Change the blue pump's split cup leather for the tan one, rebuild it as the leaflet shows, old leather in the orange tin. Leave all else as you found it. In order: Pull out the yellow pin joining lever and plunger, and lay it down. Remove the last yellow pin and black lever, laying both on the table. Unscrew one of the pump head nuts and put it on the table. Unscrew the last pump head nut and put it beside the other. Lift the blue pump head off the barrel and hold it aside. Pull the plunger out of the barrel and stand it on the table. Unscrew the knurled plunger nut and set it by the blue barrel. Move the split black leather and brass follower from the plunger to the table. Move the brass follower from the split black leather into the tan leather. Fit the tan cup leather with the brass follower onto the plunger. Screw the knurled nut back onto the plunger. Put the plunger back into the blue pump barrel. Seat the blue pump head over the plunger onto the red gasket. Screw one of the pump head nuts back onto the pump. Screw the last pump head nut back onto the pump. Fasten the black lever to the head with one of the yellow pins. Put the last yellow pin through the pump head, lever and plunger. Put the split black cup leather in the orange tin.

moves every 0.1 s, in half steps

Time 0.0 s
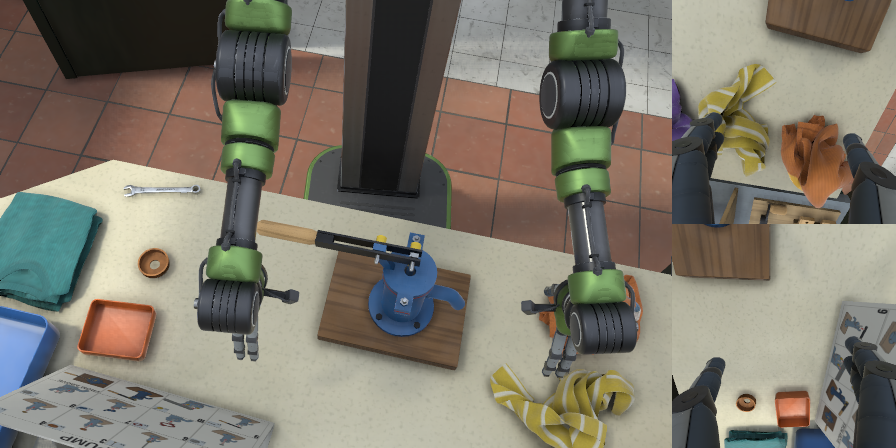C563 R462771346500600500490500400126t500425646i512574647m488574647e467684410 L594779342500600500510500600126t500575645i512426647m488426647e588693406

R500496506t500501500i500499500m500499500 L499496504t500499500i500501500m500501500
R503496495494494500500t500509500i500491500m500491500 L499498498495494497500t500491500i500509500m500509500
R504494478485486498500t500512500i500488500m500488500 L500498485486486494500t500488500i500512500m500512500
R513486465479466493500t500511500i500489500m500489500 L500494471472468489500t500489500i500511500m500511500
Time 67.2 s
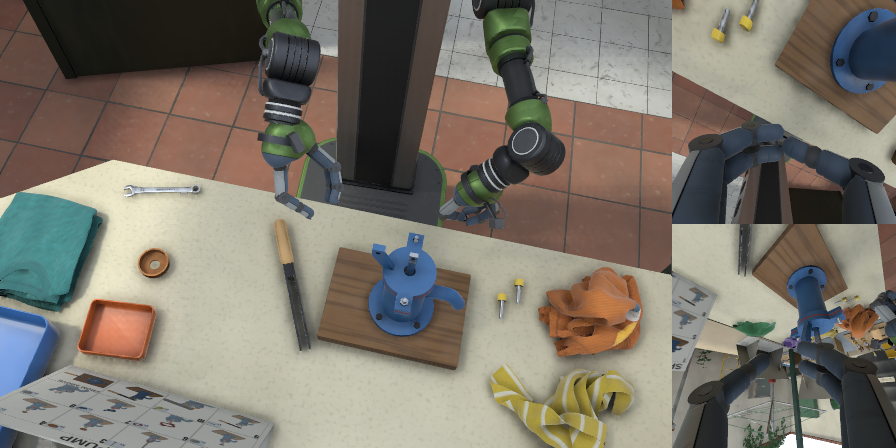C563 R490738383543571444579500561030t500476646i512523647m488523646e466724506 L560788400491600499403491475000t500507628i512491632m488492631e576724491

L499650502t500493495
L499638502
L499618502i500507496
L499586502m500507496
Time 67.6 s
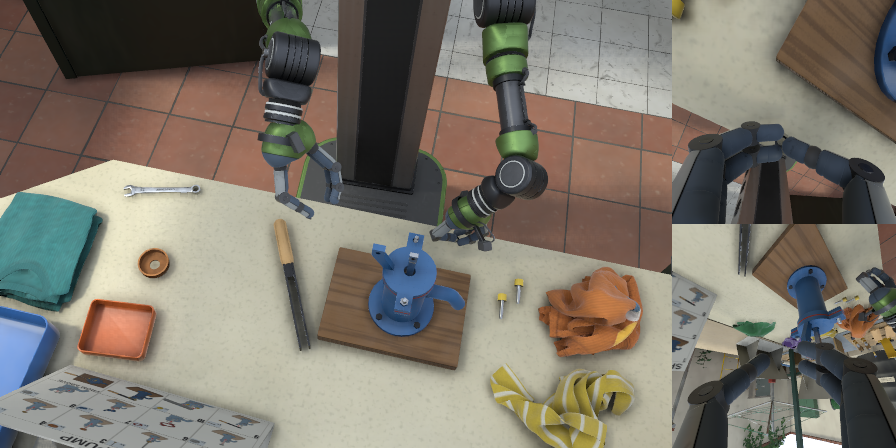C563 R490738383543571444579500561030t500476646i512523647m488523646e466724506 L560810400491600499403491475000t500507627i512491632m488492631e576725486

L499556504
L499534502
L501522504t500495497i500506497m500506497
L501514502i500505497m500505497
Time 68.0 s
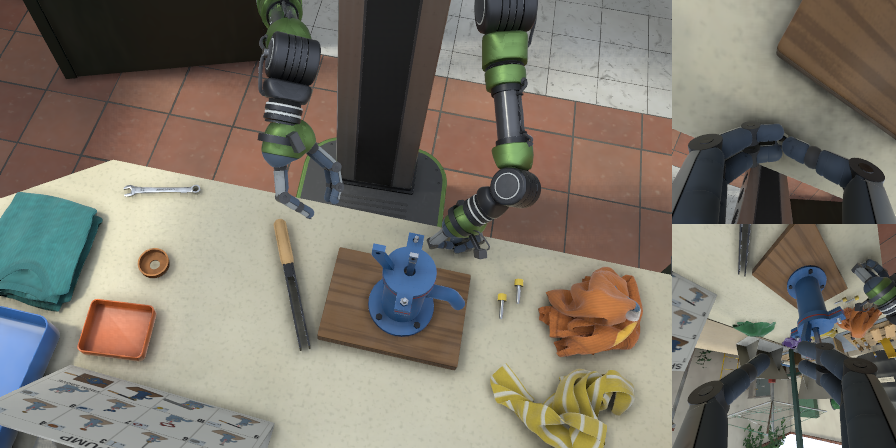C563 R490738383543571444579500562030t500476646i512523647m488523646e466724506 L560818400491600498403491476000t500507627i512491632m488492631e576725483

Lt500497498i500504498m500504498
Lt500499499i500501499m500501499
Lt500501500i500499500m500499500
Lt500502500i500497500m500497500
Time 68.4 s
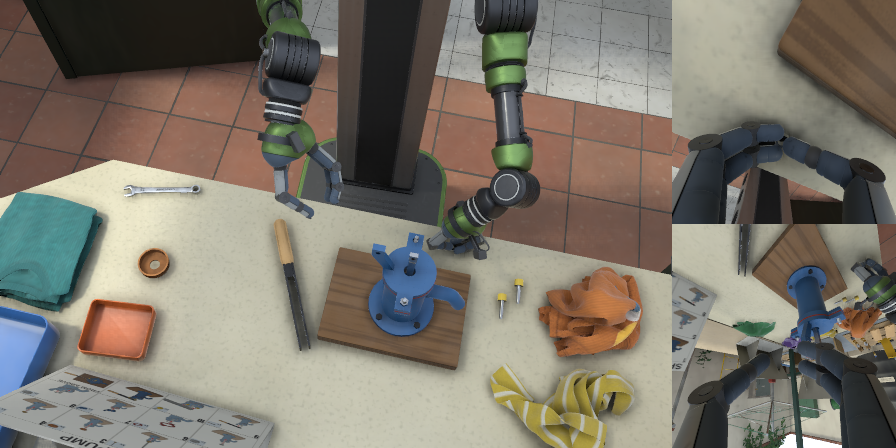C563 R490738383543571444579500562030t500476646i512523647m488523646e466724506 L560819400492600498403491475000t500508627i512491631m488492631e576725482

Lt500504500i500496500m500496500
Lt500505500i500495500m500495500
Lt500510502i500491500m500492500
Li500491500
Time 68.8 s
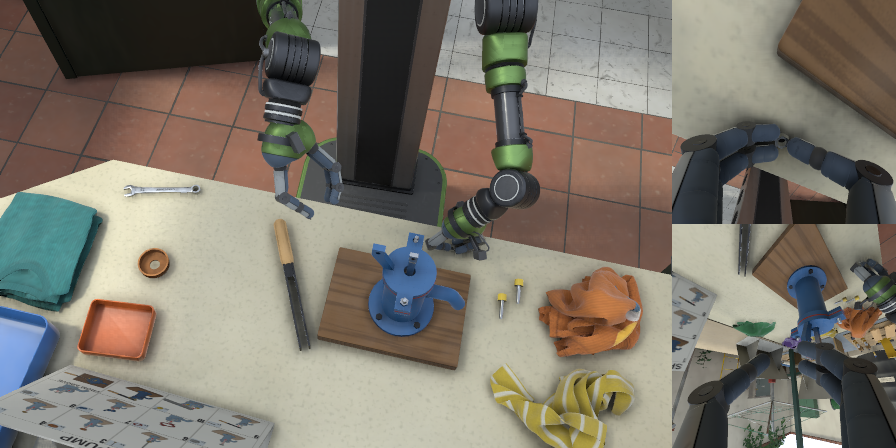C563 R490738383543571444579500561030t500476646i512523647m488523646e466725506 L560819400492600498403491475010t500513628i512486631m488487631e576725482

Lt500505502m500495500
Li500495500m500497500
L501498502t500505501i500493500m500493500
L501486502t500513500i500484499m500484499
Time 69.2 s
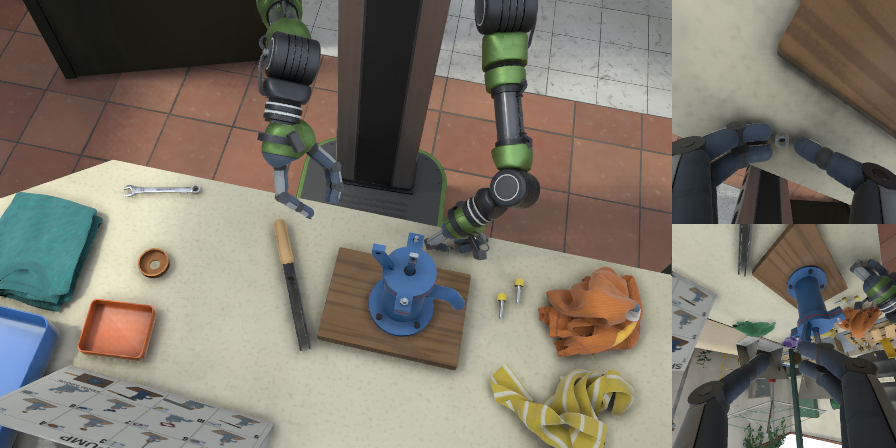C563 R490738383543571444579500562030t500476646i512523647m488523646e466724506 L560819400492600498403491475022t500519629i512479630m488481631e576725482

L501470502t500520509i500474508m500474508
L501440502t500520515i500479515m500479515
L501410502i500490513m500489513
L501382504t500507507i500501507
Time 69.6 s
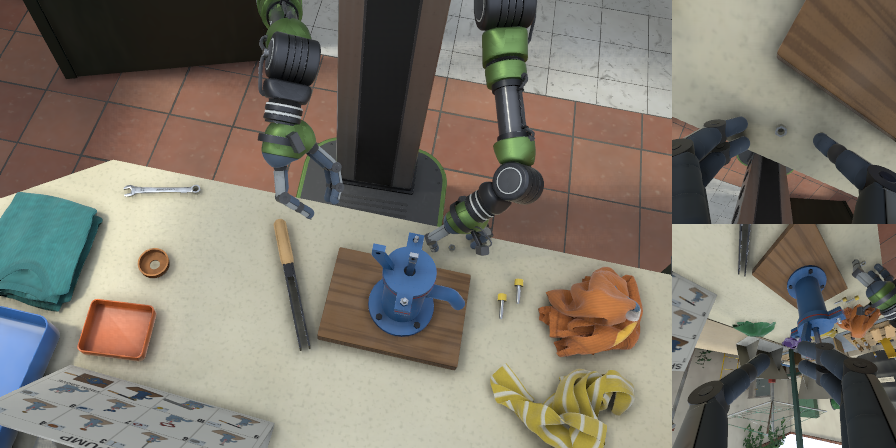C563 R490738383543571444579500562030t500476646i512523647m488523646e466724506 L560812400492600498403491475070t500542643i512454643m488456644e576725486

L501362502t500505503i500501503m500499503
L501352504
L502346501
L503346503
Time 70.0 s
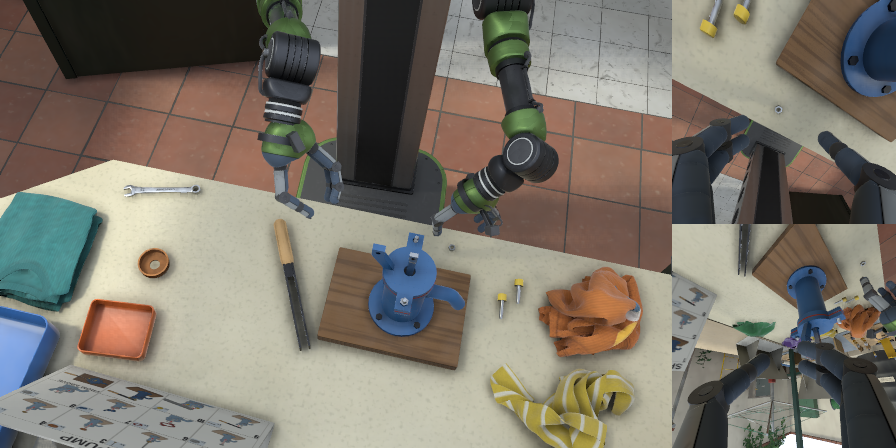C563 R490738383543571444579500562030t500476646i512523647m488523646e466724506 L560790400492600498403491475075t500547646i512454646m488455646e576724491

L502348499
L500360485
L499376467
L496402435
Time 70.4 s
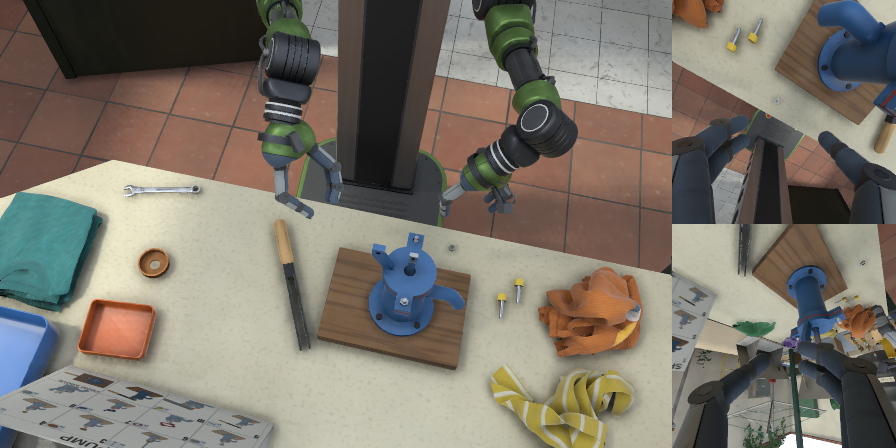C563 R490738383543571444579500562030t500476646i512523647m488523646e466724506 L560767398492600498403491475075t500547646i512454646m488454646e576724489

L492428409
L487452385
L482468374500502500500
L479478383500514506500
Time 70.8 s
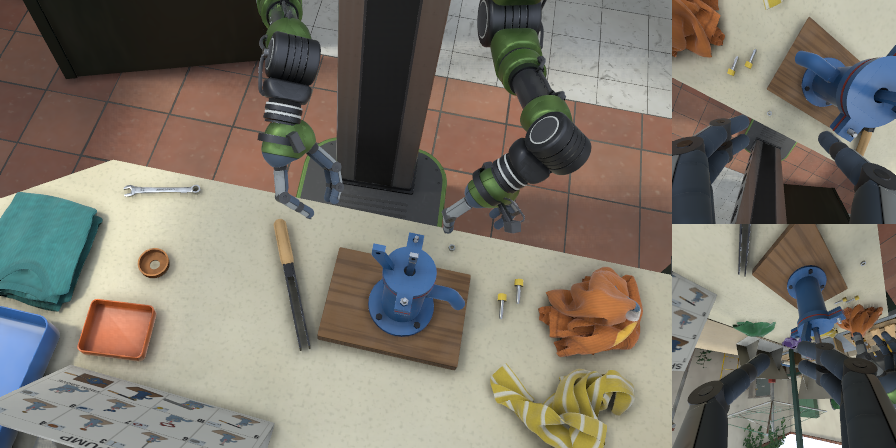C563 R490738383543571444579500561030t500476646i512523647m488523646e466724506 L558758382492600498403491476075t500547646i512454646m488454646e577725471

L477486398499526511500
L475490414499536517500
L474494418499542519500
L471496421500546521500
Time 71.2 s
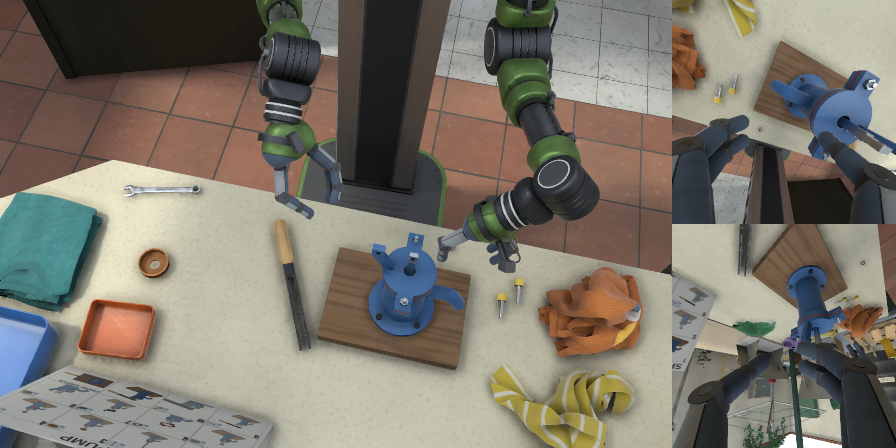C563 R490738383543571444579500561030t500476646i512523647m488523646e466724507 L554757367485599500402485491075t500547646i512454646m488454646e577721453

L469496423500548521500
L466498426500548521500
L460502433500546521500
L440508443499534517500
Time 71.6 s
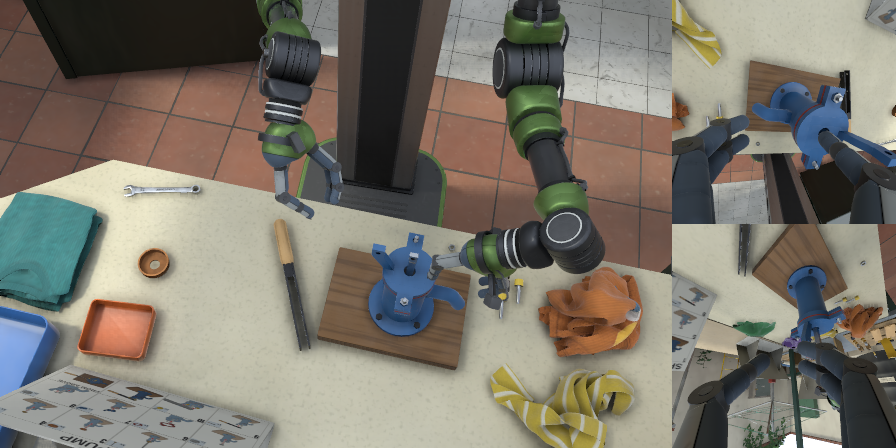C563 R490738383543571444579500561030t500476646i512523647m488523646e466724507 L549757355475596506405474517075t500547646i512454646m488454646e578714435

L421516456499522511500
L415518473
L423518485499504502500
L448512494
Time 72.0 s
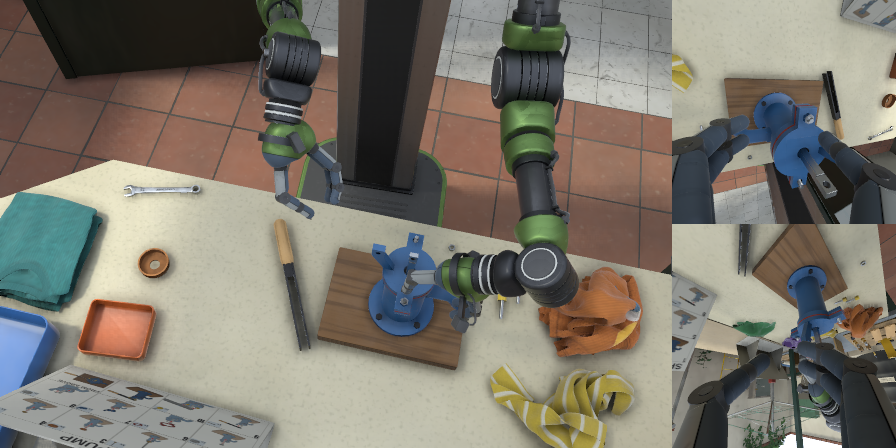C563 R490738383543571444579500561030t500476646i512523647m488523646e466724507 L537760349471595509408469526075t500547646i512454646m488454646e574709426

hold
hold
hold
hold
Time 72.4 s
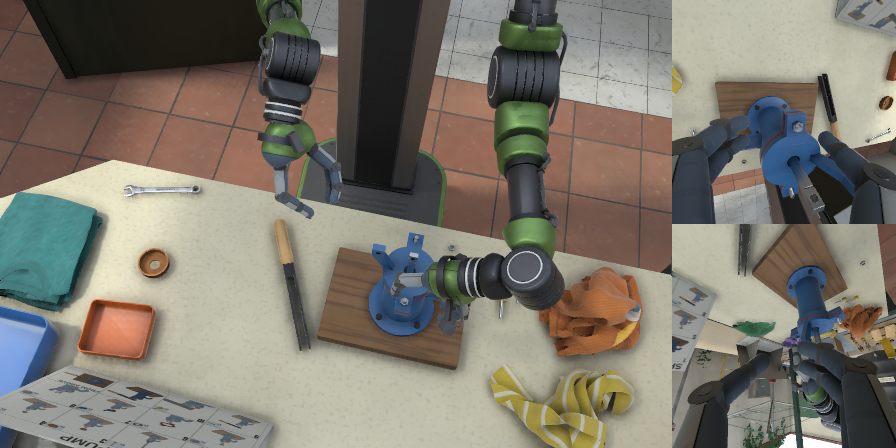C563 R490738383543571444579500562030t500476646i512523647m488523646e466724507 L534760348470595509408469526075t500547646i512454646m488454646e573708425

L499498502
L499498502
hold
L499498502
L498498501
hold
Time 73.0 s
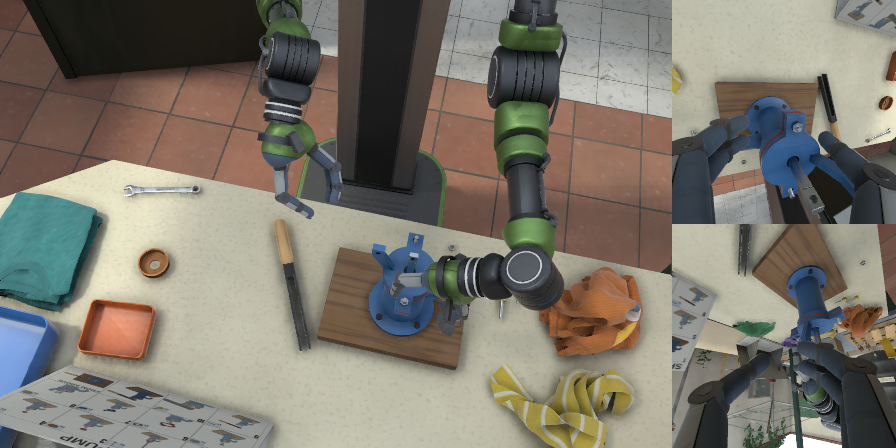C563 R490738383543571444579500561030t500476646i512523647m488523646e466724507 L533761348470595508408469526075t500547646i512454646m488454646e573708425

hold
hold
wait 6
L501516504
L502534506
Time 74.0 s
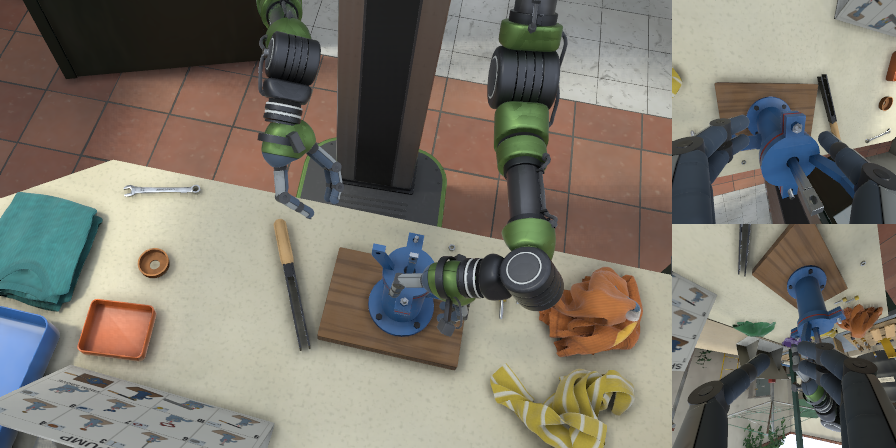C563 R490738383543571444579500562030t500476646i512523647m488523646e466724507 L533761348470595508408469526075t500547646i512454646m488454646e573708425

L502544506
L501540504
L501528504
hold
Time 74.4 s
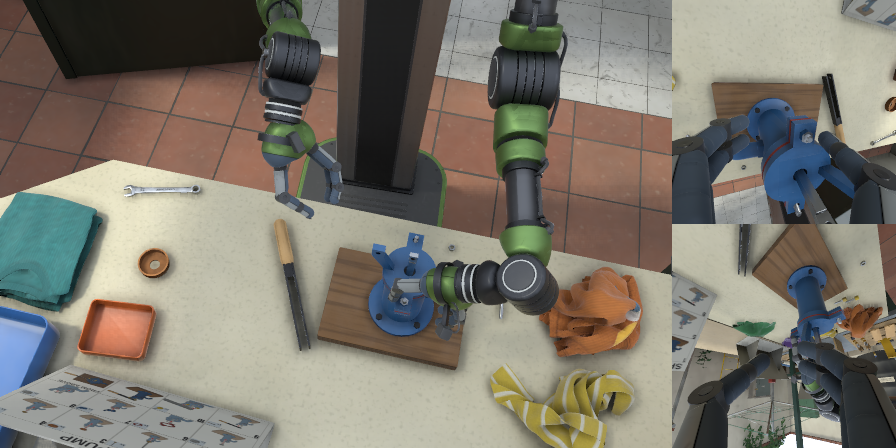C563 R490738383543571444579500561030t500476646i512523647m488523646e466724507 L534767348470595509409469526075t500547646i512454646m488454646e573708425

L501504502
hold
hold
hold
L504498499
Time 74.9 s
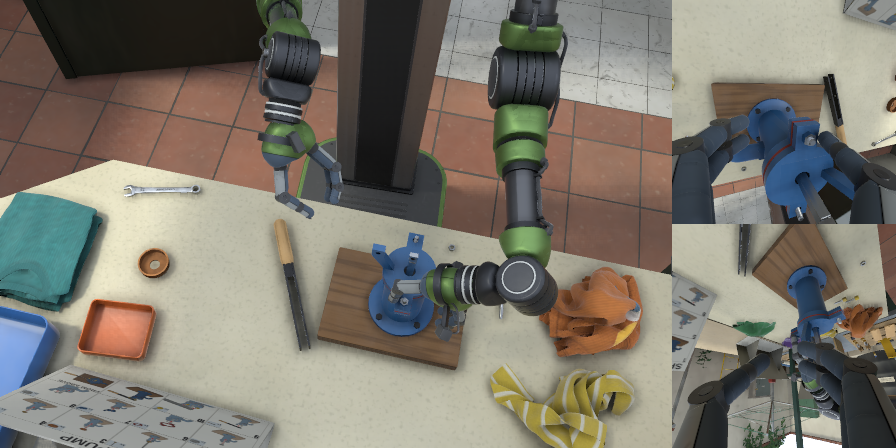C563 R490738383543571444579500562030t500476646i512523647m488523646e466724507 L534768348470595508408469526075t500547646i512454646m488454646e573708425

L507498496
L510498493
L510498491
L512498490
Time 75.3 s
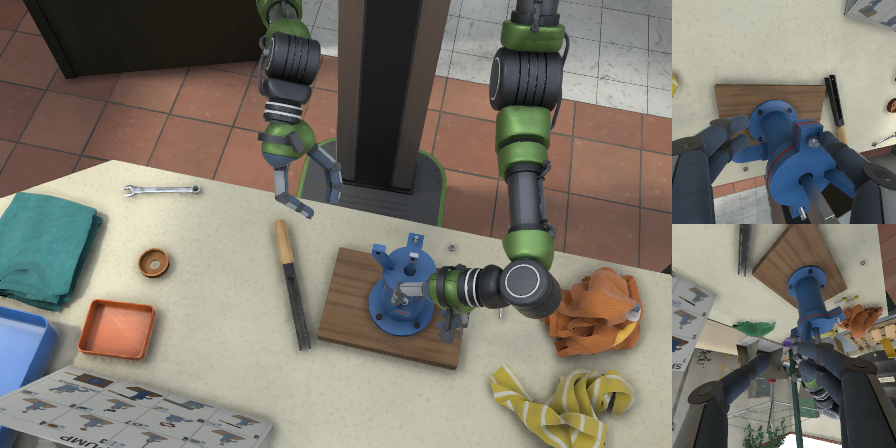C563 R490738383543571444579500561030t500476646i512523647m488523646e466724507 L535768347470595509409469526076t500548646i512454646m488454646e573707423

L511498488
L511498488
L511498488t500497500
L514500492t500496500
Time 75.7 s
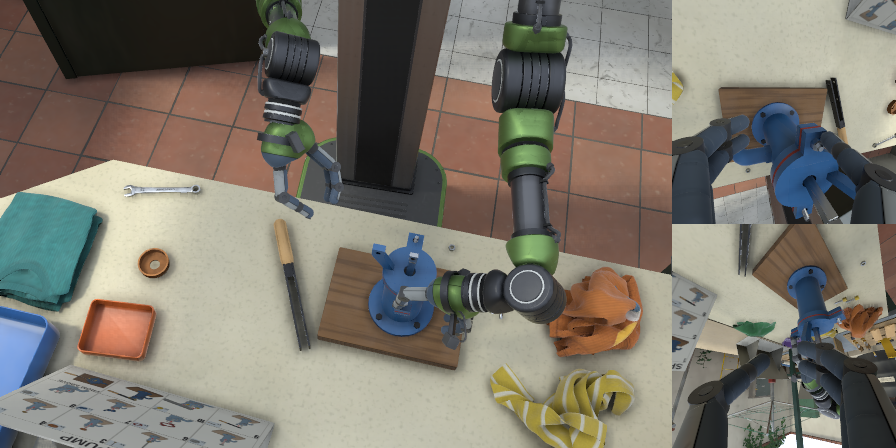C563 R490738383543571444579500561030t500476646i512523647m488523646e466724507 L536768345470595509408469526078t500549646i512454646m488454646e574705421

L515500496t500495500
L516500499
L516500504t500495500
L517500508t500494500
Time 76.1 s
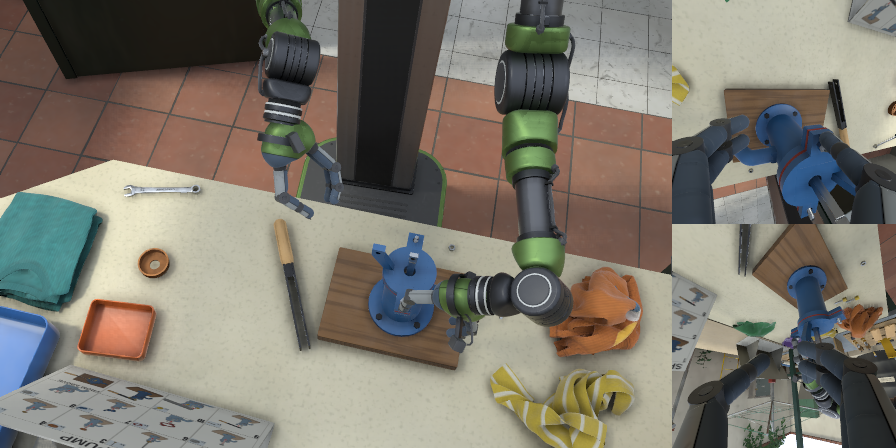C563 R490738383543571444579500561030t500476646i512523647m488523646e466724507 L539768344470595508408469525076t500548645i512454646m488454646e574705420

L516500512
L513502517
L511502522
L507500523
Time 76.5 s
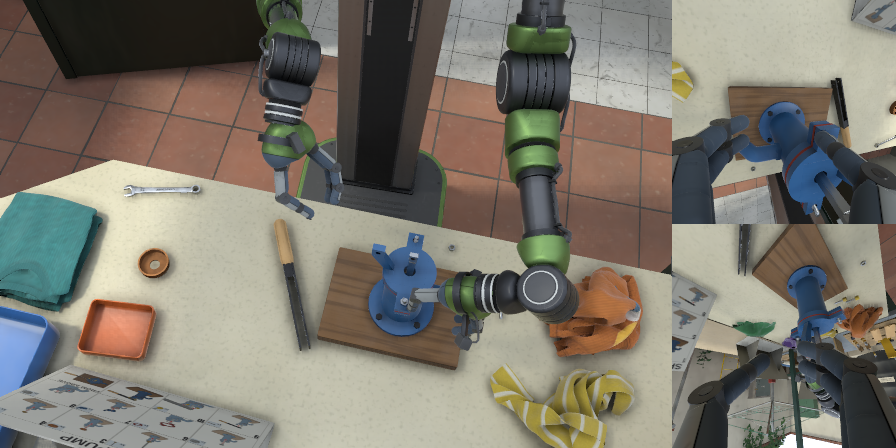C563 R490738383543571444579500562030t500476646i512523647m488523646e466724507 L541768345470595508408469525071t500543645i512454646m488454646e575706422

L503500524t500501500
L500500521t500502500
L497500518t500503500
L492500517t500504500
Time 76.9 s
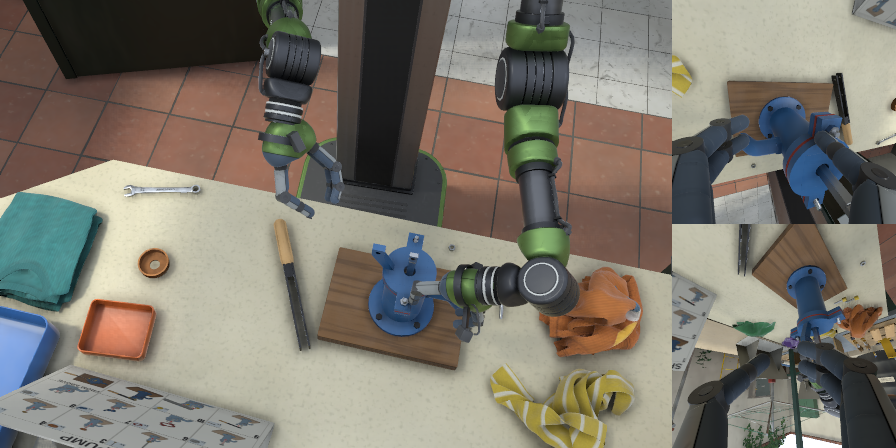C563 R490738383543571444579500562030t500476646i512523647m488523646e466724507 L541768348470595508408469526071t500542645i512454646m488454646e576708424

L490500515t500505500
L485500515t500506500
L481500512t500507500
L479500508t500508500
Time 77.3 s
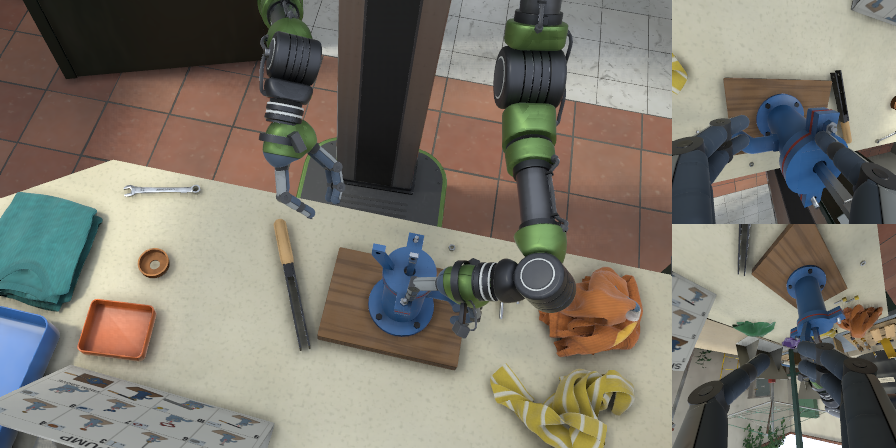C563 R490738383543571444579501562030t500476646i512523647m488523646e466724507 L540768350470595509409469526072t500544645i512454646m488454646e575709426

L478498502t500508500
L480498495
L483498490t500506500
L486498487
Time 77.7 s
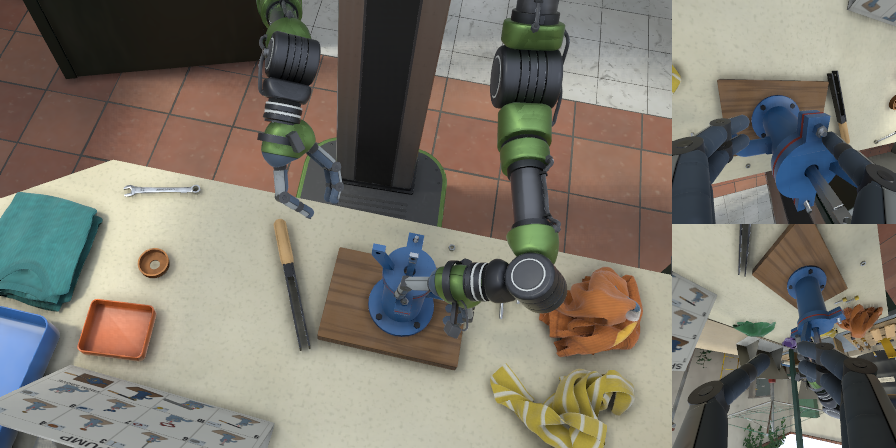C563 R490738383543571444579500561030t500476646i512523647m488523646e466724507 L537768349470595509409469526080t500552645i512454646m488454646e574709426

L490498488t500500501
L495498489t500498500
L497498488t500496500
L499498488t500495500
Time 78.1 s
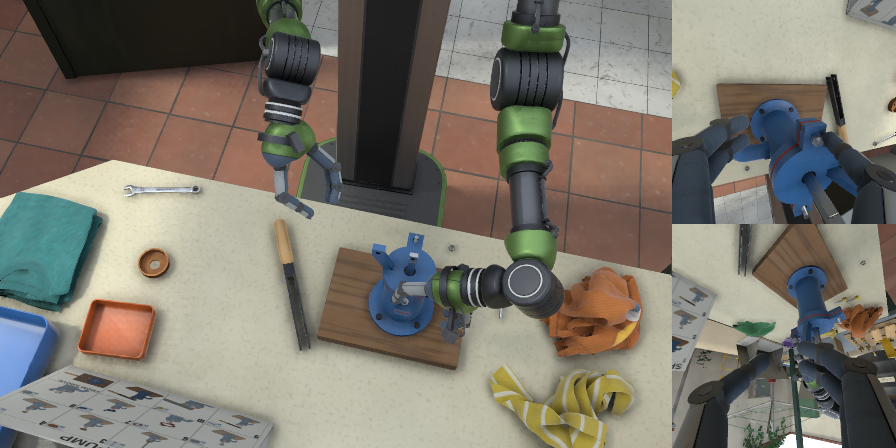C563 R490738383543571444579500561030t500476646i512523647m488523646e466724507 L536768347470595509409469526080t500551645i512454646m488454646e573707424

L502498487t500495500
L507500488t500494500
L511500488t500494500
L514500492t500494500
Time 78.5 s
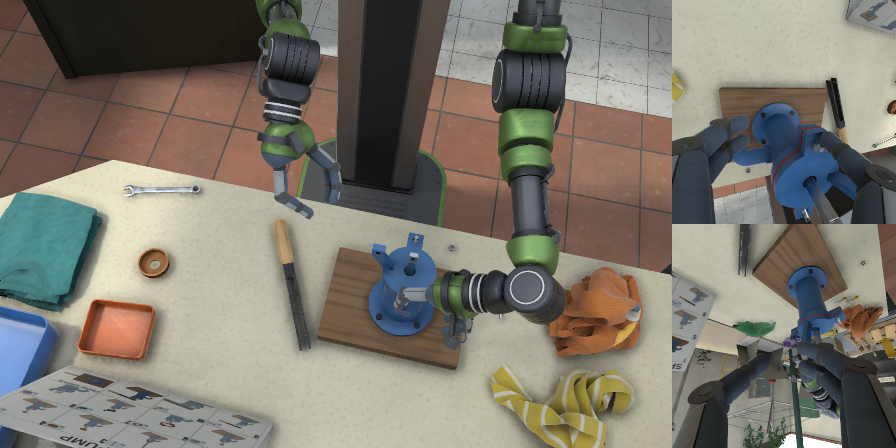C563 R490738383543571444579500561030t500476646i512523647m488523646e466724507 L536768345470595509408469526078t500549645i512454646m488454646e574705421

L517498495t500494500
L519498501t500494500
L519500507t500494500
L516500512
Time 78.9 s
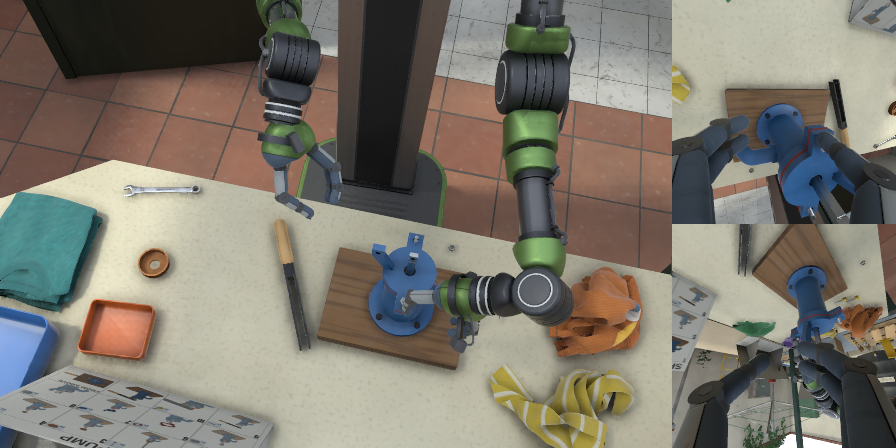C563 R490738383543571444579500562030t500476646i512523647m488523646e466724507 L539768344470595508408469525072t500544645i512454646m488454646e575705420

L513502515
L511500518t500500501
L508500521t500501501
L506500521t500502501
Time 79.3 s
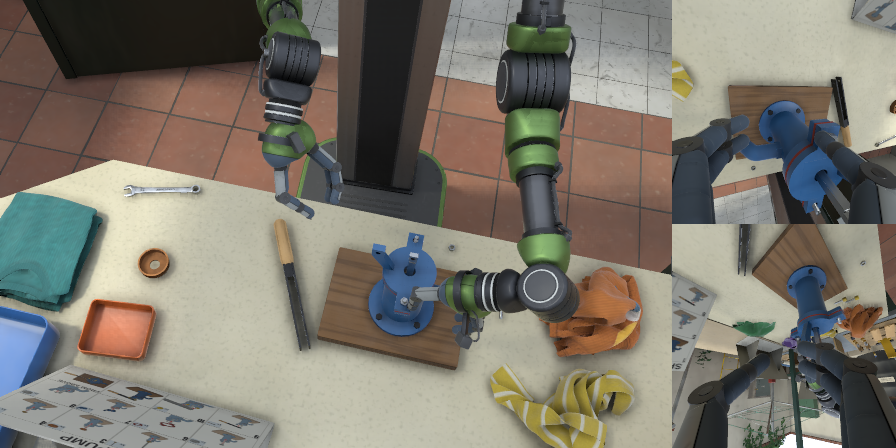C563 R490738383543571444579500562030t500476646i512523647m488523646e466724507 L541768346470595508408469525071t500542646i512454646m488454646e575706422

L502500520t500503500
L497500520t500504500
L495500518t500504500
L490500517t500505500
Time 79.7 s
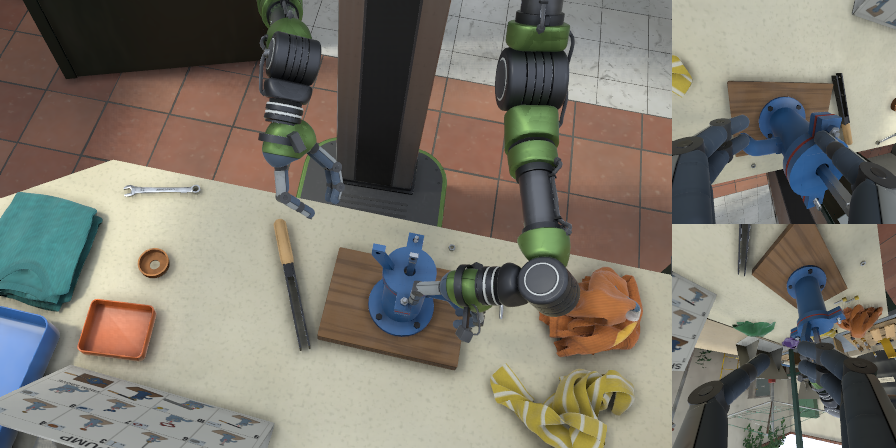C563 R490738383543571444579500562030t500476646i512523647m488523646e466724507 L541768348470595508408469526071t500543646i512454646m488454646e576708424

L486500517t500506500
L483500513t500507500
L481500512t500508500
L478500504t500509500
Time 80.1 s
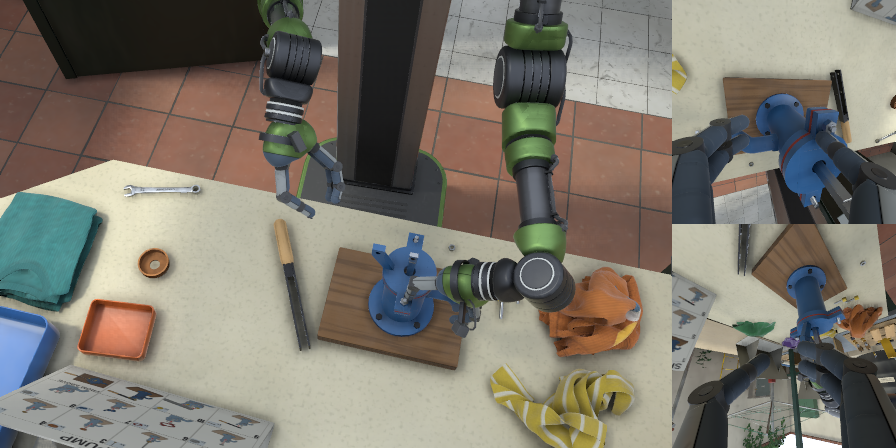C563 R490738383543571444579501562030t500476646i512523647m488523646e466724507 L540768350470595509409469526073t500544646i512454646m488454646e575709426

L479500498
L479500493t500508499
L482498489
L486498487t500501499
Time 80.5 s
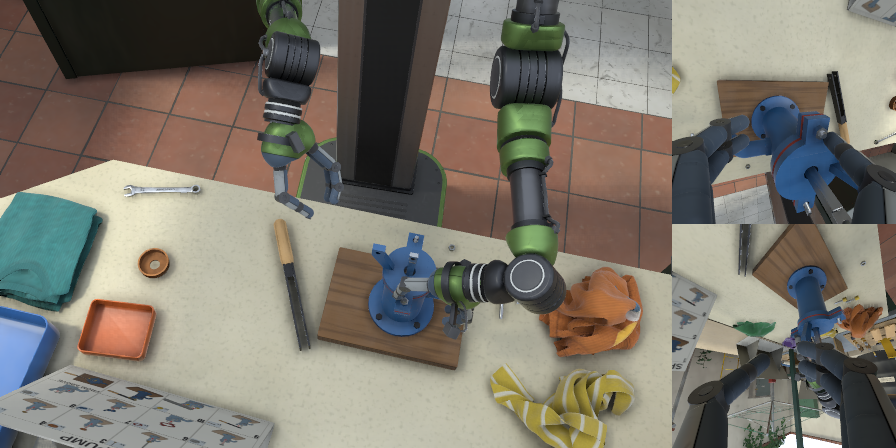C563 R490738383543571444579500561030t500476646i512523647m488523646e466724507 L536768349470595509409469526081t500553645i512454646m488454646e574709425

L492496488
L497498490t500496500
L499498490t500495501
L501498487t500495501
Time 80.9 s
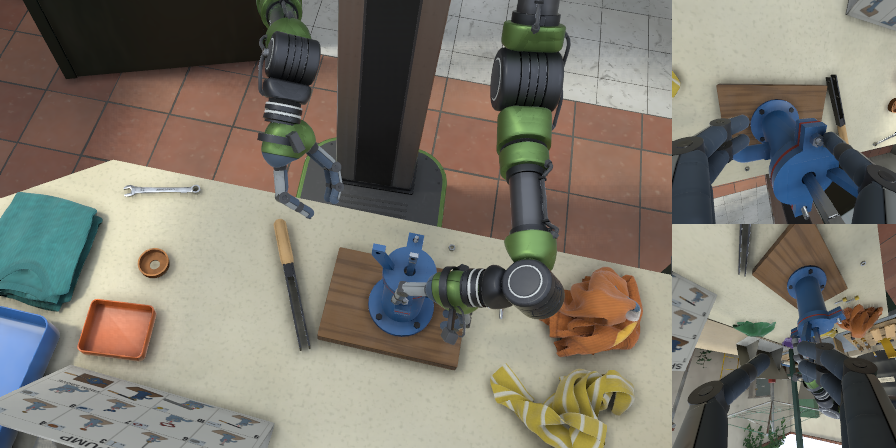C563 R490738383543571444579500561030t500476646i512523647m488523646e466724507 L536768347470595509409469526079t500551645i512454646m488454646e573707423

L504498486t500494501
L509498487
L514500490t500493500
L517500493
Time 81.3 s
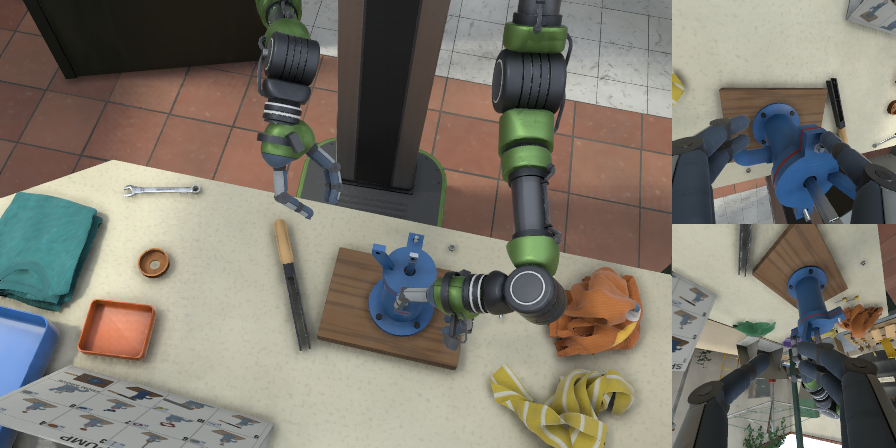C563 R490738383543571444579500561030t500476646i512523647m488523646e466724507 L536768344470595508408469526077t500549645i512454646m488454646e574705421

L518500497t500493500
L518500503
L517500510
L516500512
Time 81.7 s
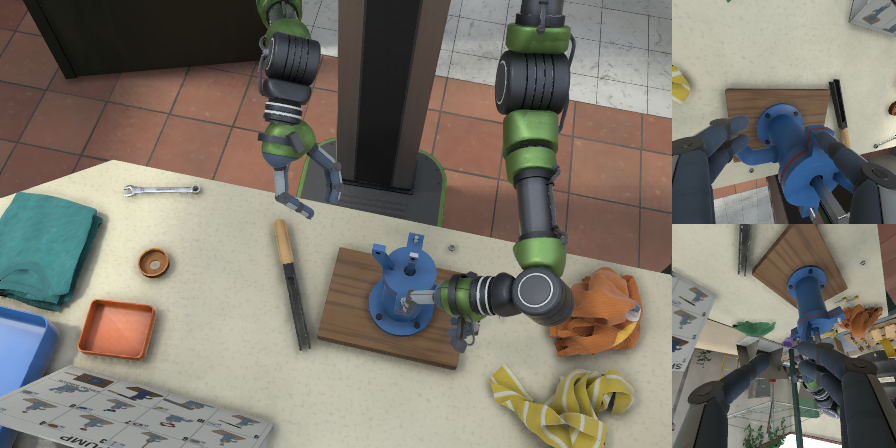C563 R490738383543571444579500562030t500476646i512523647m488523646e466724507 L539768344470595508408469525072t500543645i512454646m488454646e575705420

L513500517
L512500519
L508500521t500501500
L504500522t500503500
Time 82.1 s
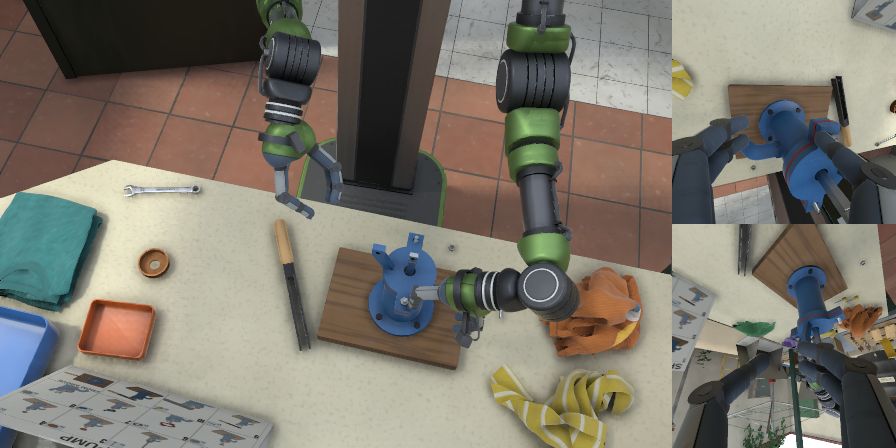C563 R490738383543571444579500562030t500476646i512523647m488523646e466724507 L541768346470595508408469525071t500542645i512454646m488454646e575706422

L502500520
L497500520t500504500
L492500517t500505500
L488500516t500506500
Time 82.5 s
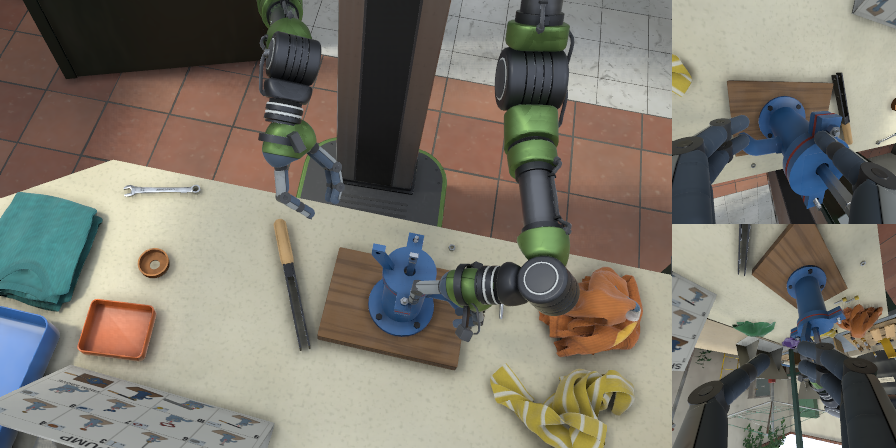C563 R490738383543571444579500562030t500476646i512523647m488523646e466724507 L541768348470595508408469526071t500542645i512454646m488454646e576708425

L485500515
L482500511t500508501
L479500508t500509501
L478500502
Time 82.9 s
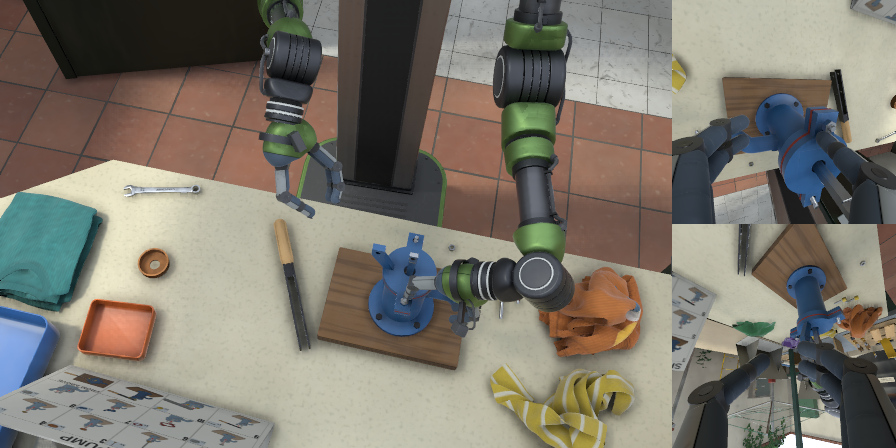C563 R490738383543571444579501562030t500476646i512523647m488523646e466724507 L539768350470595509409469526074t500545646i512454646m488454646e575709426

L478498496t500508500
L481498491
L486498487
L490498488t500500499
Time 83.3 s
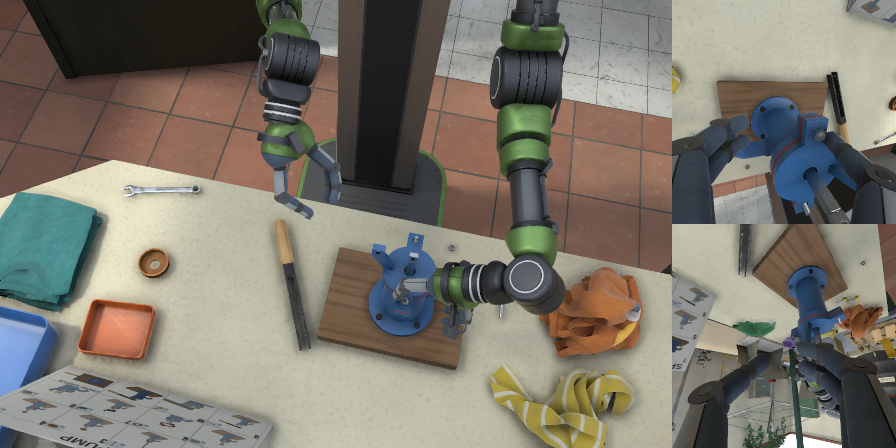C563 R490738383543571444579500561030t500476646i512523647m488523646e466724507 L536768348470595509409469526081t500552646i512454646m488454646e574708425

L494498493t500498499
Lt500496500
Lt500495500
Lt500495500
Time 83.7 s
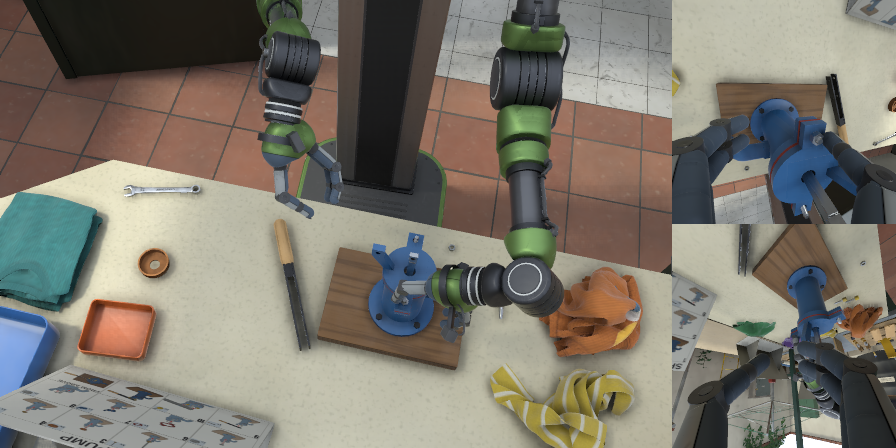C563 R490738383543571444579500561030t500476646i512523647m488523646e466724507 L536768348470595509408469526079t500550645i512454646m488454646e573708424

Lt500494500
hold
Lt500494500
L503498497
L504498493t500494500
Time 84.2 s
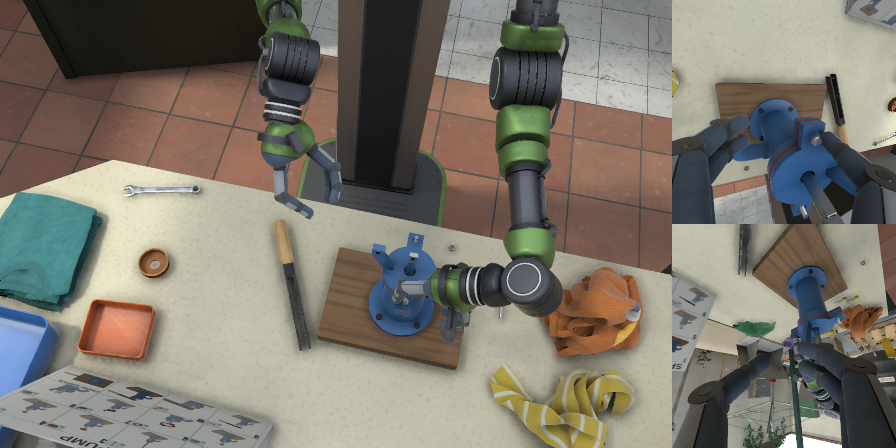C563 R490738383543571444579500561030t500476646i512523647m488523646e466724507 L535768348470595509409469526077t500549645i512454646m488454646e573708424

L505498488
L506498486t500493500
L510498485
L513500486
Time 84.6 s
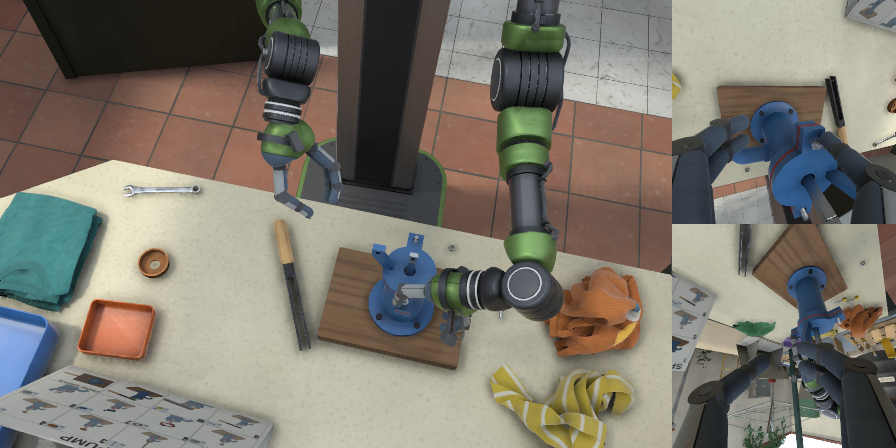C563 R490738383543571444579500561030t500476646i512523647m488523646e466724507 L535768346470595509409469526077t500549645i512454646m488454646e573706422

L516500491t500492500
L519500494
L519500501t500492501
L519500507
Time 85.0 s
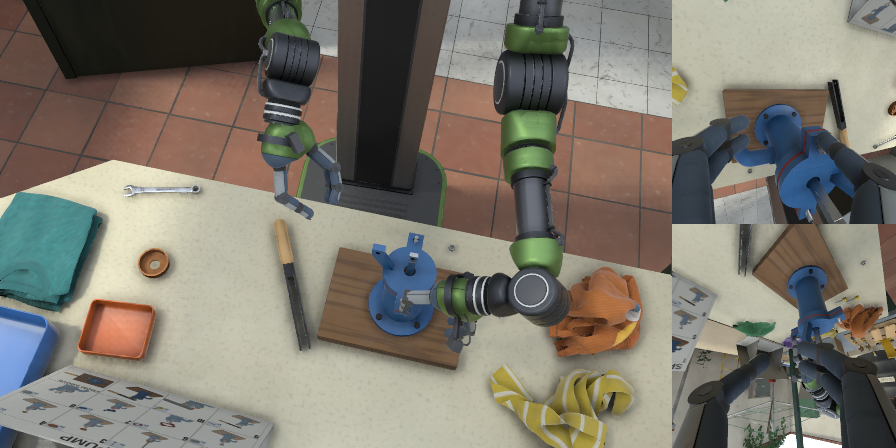C563 R490738383543571444579500562030t500476646i512523647m488523646e466724507 L538768344470595508408469525072t500544645i512454646m488454646e574705420

L517500510
L514500513t500498500
L513502515t500500499
L510502520t500501500
